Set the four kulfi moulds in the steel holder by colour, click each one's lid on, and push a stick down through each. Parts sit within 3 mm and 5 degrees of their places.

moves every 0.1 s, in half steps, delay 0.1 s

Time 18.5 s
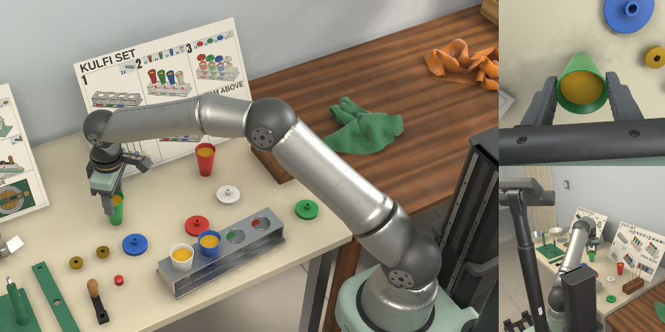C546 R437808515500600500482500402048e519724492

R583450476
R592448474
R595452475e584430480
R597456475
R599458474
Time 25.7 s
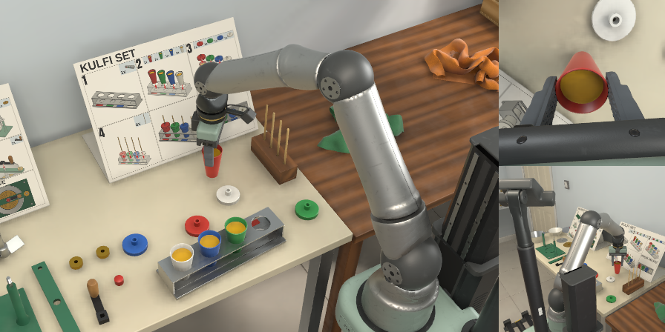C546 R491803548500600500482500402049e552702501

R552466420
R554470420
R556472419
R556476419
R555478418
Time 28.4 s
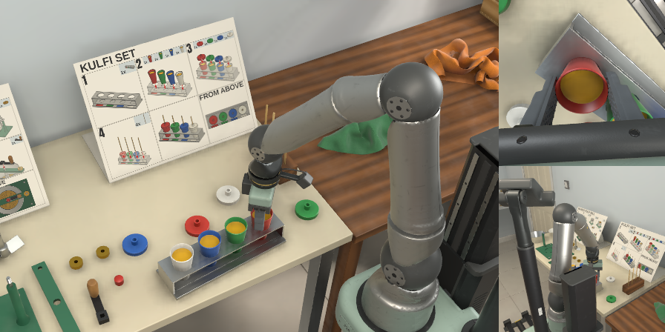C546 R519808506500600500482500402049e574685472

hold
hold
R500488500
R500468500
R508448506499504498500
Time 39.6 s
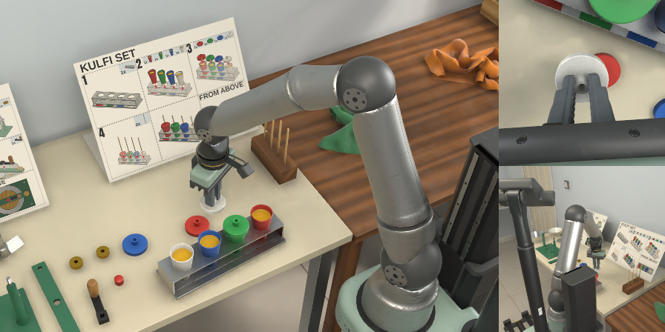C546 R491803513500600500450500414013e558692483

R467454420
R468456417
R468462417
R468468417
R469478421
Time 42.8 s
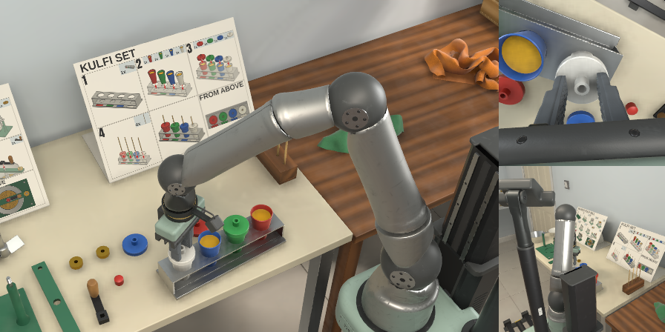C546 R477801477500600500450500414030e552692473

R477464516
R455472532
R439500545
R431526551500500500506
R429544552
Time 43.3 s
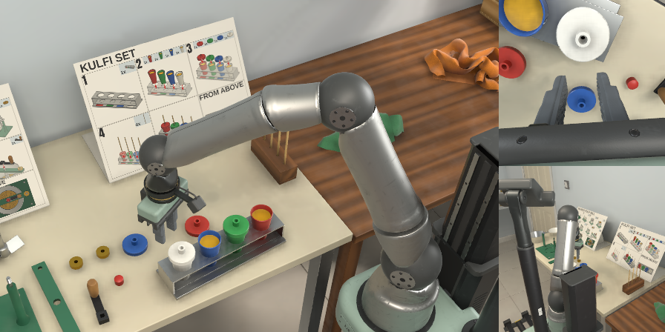C546 R467796485501600500450500414030e548694476

R434552548e436552539
R441558542
R448560538
R465552524
R481540513
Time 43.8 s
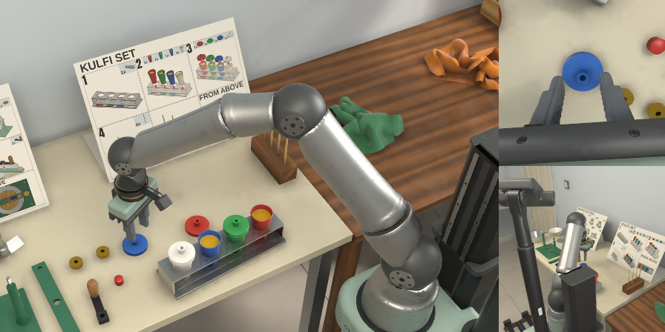C546 R450811497501600500450500414036e530709485

R493520504
R498506501
R500500500
hold
R500504500
R498518501
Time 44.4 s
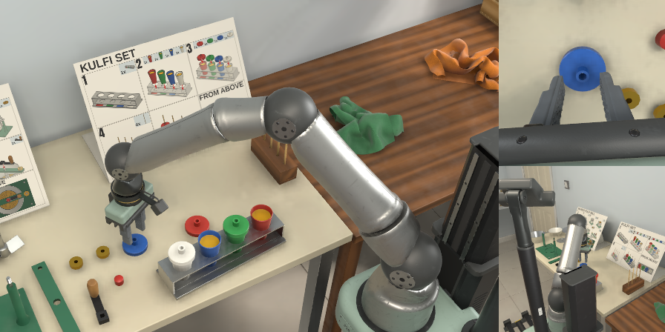C546 R449815498500600500450500414036e527712486

R498532501501500502500
R498530501
R500522500
R500514500
hold
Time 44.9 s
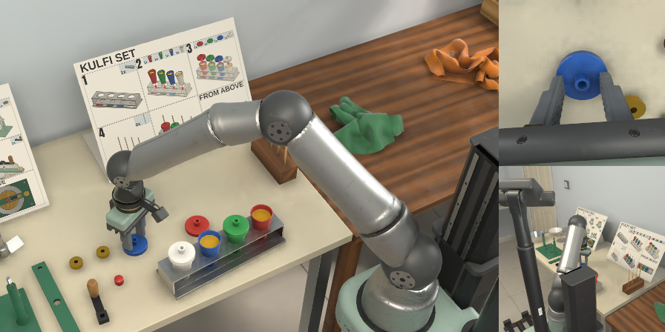C546 R448821498500600500450500414036e525715487

hold
R500500500500500500464
hold
hold
hold
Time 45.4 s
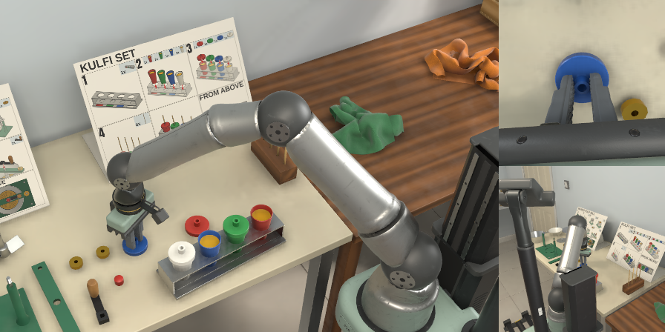C546 R449822498500600500450500414013e525715487

hold
hold
R506472498
R514442496
R533420491
R552414486499500498500
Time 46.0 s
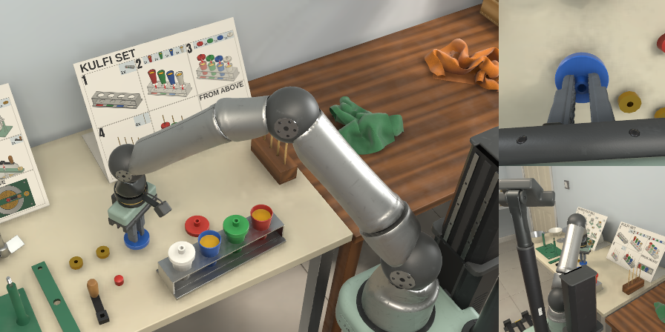C546 R451814497499600500450500414013e528711486

R570418482e576438482
R579428479
R587438477
R592444474
R597456475
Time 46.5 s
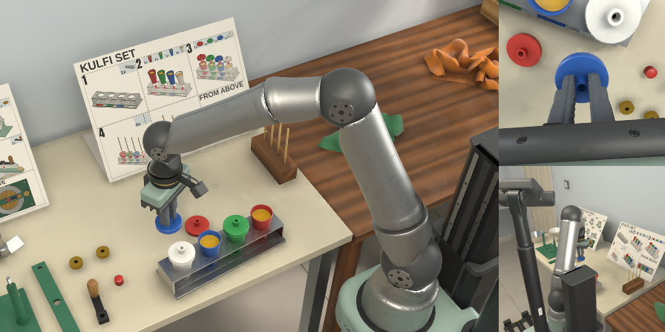C546 R472793492500600500450500414013e549695479

R595470475
R574492481
R546510488
R522512496
R508504498
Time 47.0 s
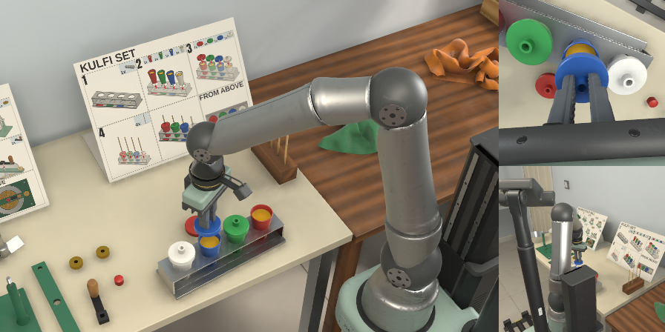C546 R491790487500600500450500414013e567686470

hold
hold
R500520500
R500538500
R500542500
R500536500
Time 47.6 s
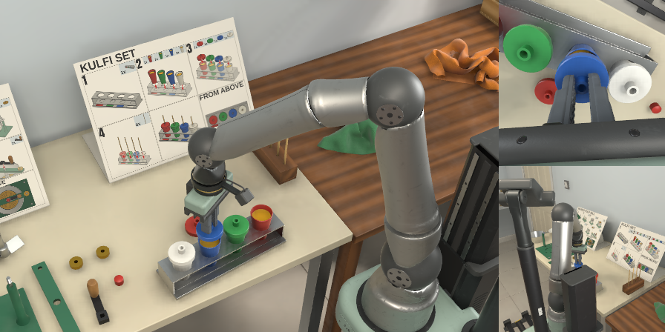C546 R491794487500600500450500414013e566687470

R500528500
R500520500
R500514500
R500514500
R500514500
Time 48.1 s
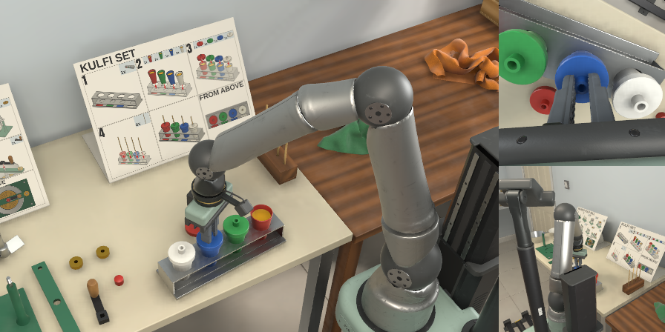C546 R491801487500600500450500414013e562688472

R500516500
R500516500
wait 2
R500510500
R500504500500500500517
R500502500
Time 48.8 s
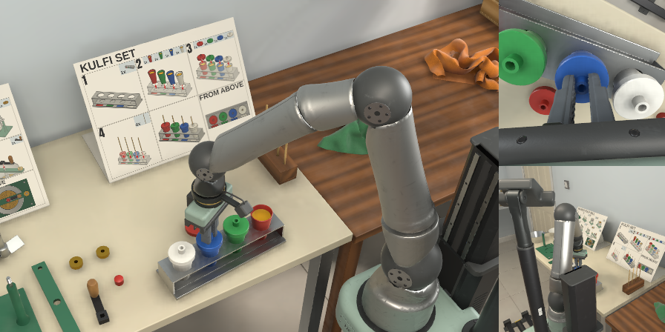C546 R491802487500600500450500414013e562688473

hold
hold
R500500500
R502486499
R501470502498500499500
R494456516
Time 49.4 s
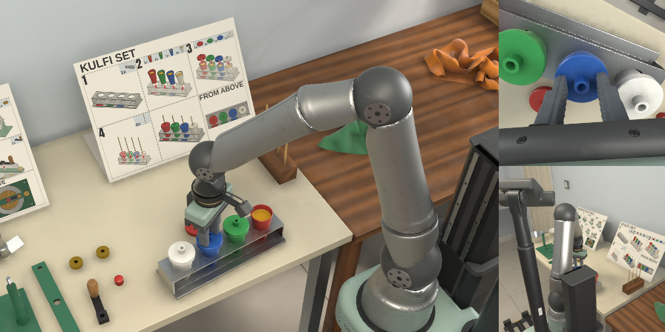C546 R491801487500600500450500414030e562688472

R487458537500500500500
R482488556
R479526570500500500506
R477552570e456526553
R479562563
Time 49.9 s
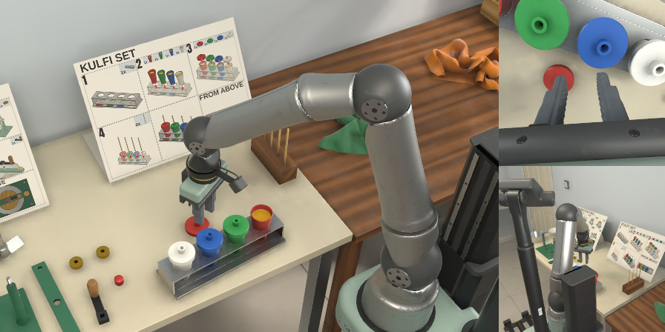C546 R487796498500600499450499414032e561689476

R482566556
R485566545
R491554529
R495538514
R499518504
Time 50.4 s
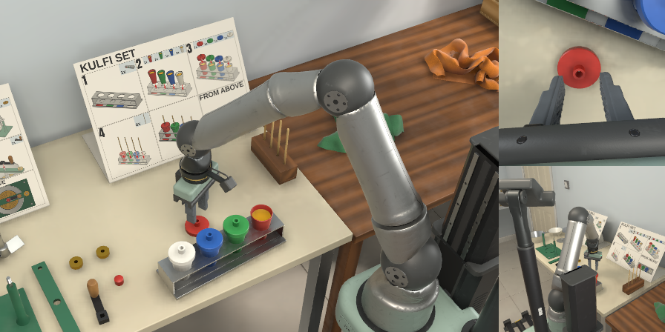C546 R483813512500600499450499414036e549697488

R500506500
hold
R500500500
R500502500
R501516502
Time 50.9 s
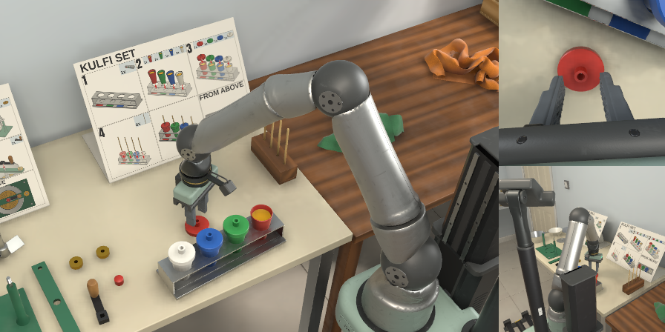C546 R483815512500600499450500414036e548698489

R501530502502500499500
R501532502
R500522500
R500512500
hold
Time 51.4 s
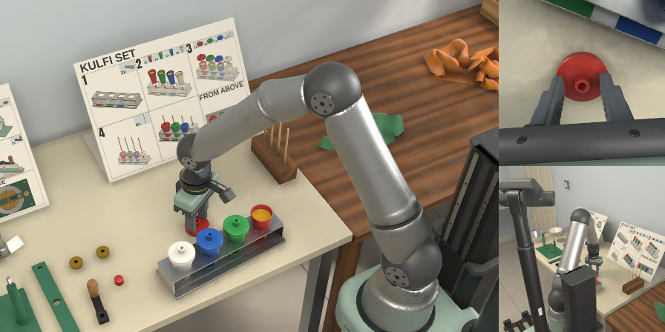C546 R483822513500600500450500414036e545701490

hold
R500500500500500500464
hold
hold
hold
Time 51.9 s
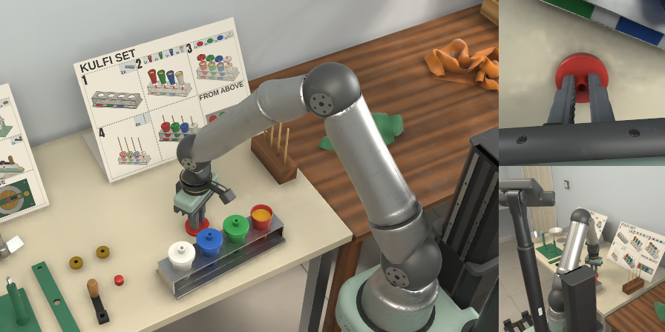C546 R483822513500600500450500414013e544701490

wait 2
R502474499
R508444498
R522422496
R536412495
R553412490
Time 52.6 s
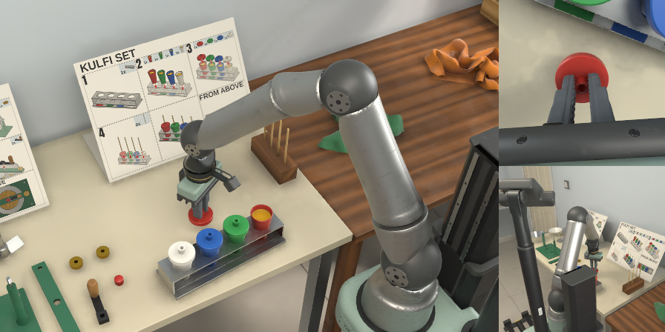C546 R486809512500600500450500414013e551696486

R565420487
R578432488
R585444486
R591460485
R589476483
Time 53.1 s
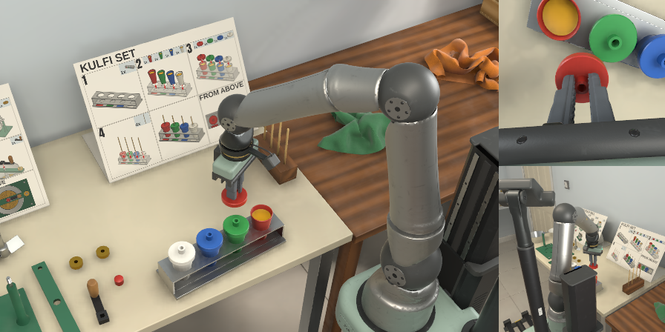C546 R506790508500600501450500414013e572685472

R567498487
R542516493
R518516499
hold
hold
